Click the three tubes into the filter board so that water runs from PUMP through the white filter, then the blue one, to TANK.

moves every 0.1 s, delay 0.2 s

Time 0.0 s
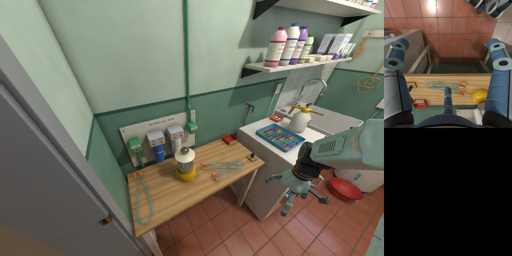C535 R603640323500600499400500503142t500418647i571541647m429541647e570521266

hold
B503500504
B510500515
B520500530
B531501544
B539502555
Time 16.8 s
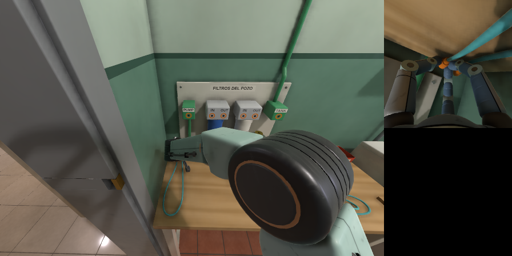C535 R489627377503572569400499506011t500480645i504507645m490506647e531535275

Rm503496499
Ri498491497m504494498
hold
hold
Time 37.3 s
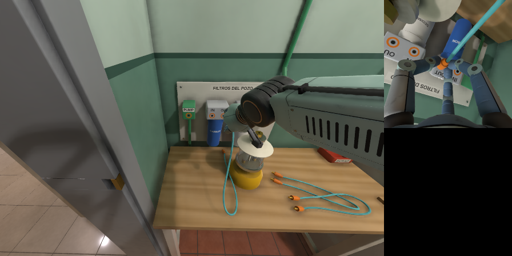C535 R538565353501566575400500501011t500477644i505505645m491505647e560511223

R467488475507499500500
R467489475506499500500
R465490476505499500500
R464492478504499501500
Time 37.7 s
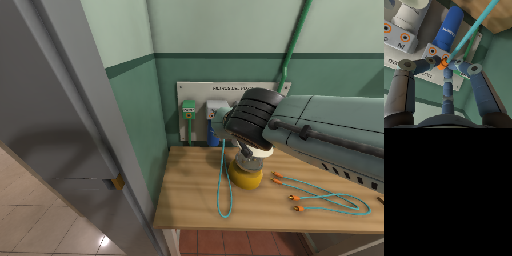C535 R526561343500556583400500500011t500477644i505505645m491505647e569512217

R463494478503498501500
R463498478502498500500
R462503480500498500500
R463511484498498500500
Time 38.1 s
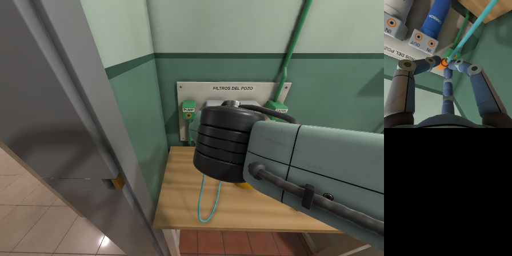C535 R510557333499550587400500499011t500477644i505505645m491505647e576513222

R465519487497497500500
R472528494495497500500
R480535501493498500500
R488539508493498500500
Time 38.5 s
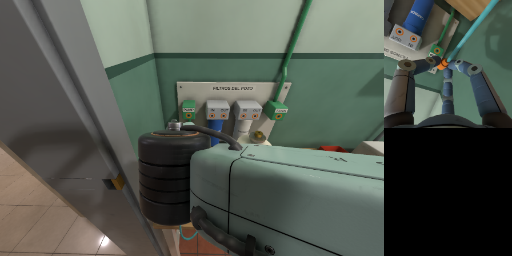C535 R494561325496551586400500496011t500477644i505505645m491505647e572513231

R494540512493498499500
R498540514493499499500
R501541515493499500500
R503539516493499500500
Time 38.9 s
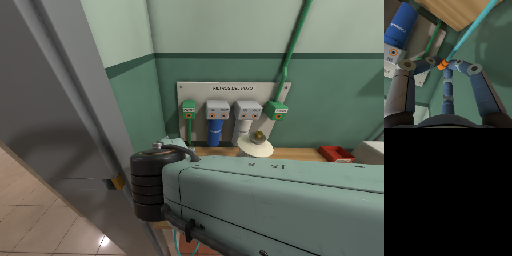C535 R488577328495559580400500493011t500477644i505505645m491505647e563513235

R505539517493499499500
R505539519493499499500
R506538519493500500500
R507537518494500500500
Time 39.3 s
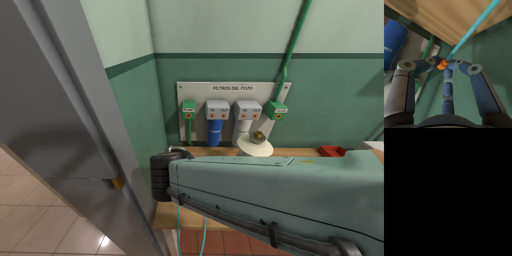C535 R489595335494567574400500492011t500477644i505505645m491505647e554514241

R506536517494500499500
R505533516494500499500
R504529514494499500500
R504524511495500500500
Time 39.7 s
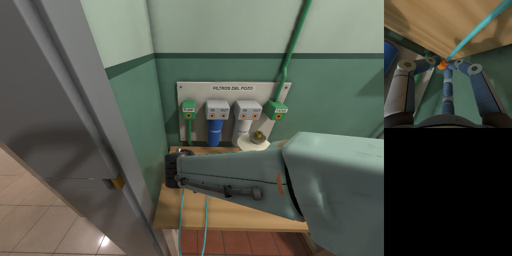C535 R492612343495574567400500492011t500477644i505505645m491505647e547517250

R503520508496500500500
R502516506497500500500
R501512504497500500500
hold
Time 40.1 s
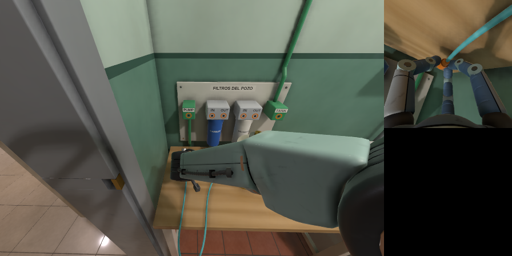C535 R493623348495579560400500491011t500477644i505505645m491505647e542521257

R500502500
hold
hold
Rt500492500i499497499m501499500
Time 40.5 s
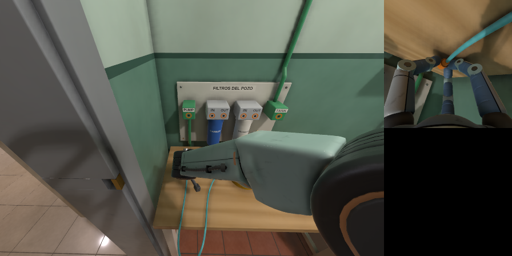C535 R494627349495581558400500491011t500477644i505505645m491505647e541522260

hold
Rt500493499
Rt500492499
Rt500495501
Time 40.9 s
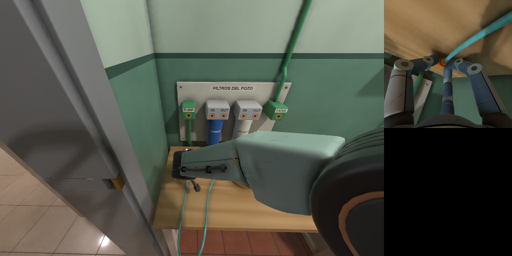C535 R494627348495581558400500491014t500471645i505503645m491505647e541522260

Rt500497502
hold
hold
Rt500500501
